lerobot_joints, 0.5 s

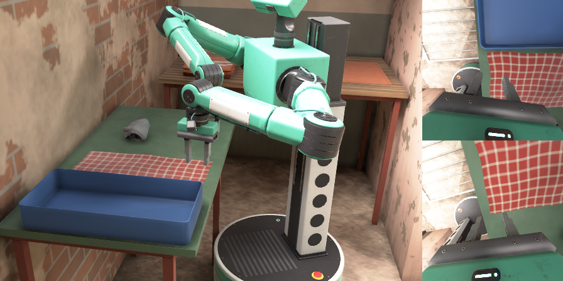R joints 116 -8 -102 99 -67 72 37, 383 180 113, 1 0 -100, 90 -43 0, 45. L joints 99 71 -90 124 -83 95 107, 458 345 113, 0 1 -100, 82 -58 0, 46. Torso joints 523. Base. Camera 756 1556 731, -25 -88 -41, -96 26 2
{"right_j1.pos": 115.7, "right_j2.pos": -8.0, "right_j3.pos": -101.7, "right_j4.pos": 99.4, "right_j5.pos": -66.9, "right_j6.pos": 71.7, "right_j7.pos": 36.7, "right_grip.pos": 41, "left_j1.pos": 99.4, "left_j2.pos": 71.3, "left_j3.pos": -90.5, "left_j4.pos": 123.8, "left_j5.pos": -83.4, "left_j6.pos": 95.5, "left_j7.pos": 107.5, "left_grip.pos": 42, "t1.pos": 523.1, "forward.pos": 0.0, "left.pos": 0.0, "turn_left.pos": 0.0}

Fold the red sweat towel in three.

{"right_j1.pos": 111.5, "right_j2.pos": -10.2, "right_j3.pos": -106.6, "right_j4.pos": 99.7, "right_j5.pos": -71.7, "right_j6.pos": 67.2, "right_j7.pos": 38.7, "right_grip.pos": 41, "left_j1.pos": 92.9, "left_j2.pos": 72.7, "left_j3.pos": -93.2, "left_j4.pos": 124.4, "left_j5.pos": -90.1, "left_j6.pos": 89.4, "left_j7.pos": 106.4, "left_grip.pos": 42, "t1.pos": 523.1, "forward.pos": -0.3, "left.pos": -0.1, "turn_left.pos": 0.0}
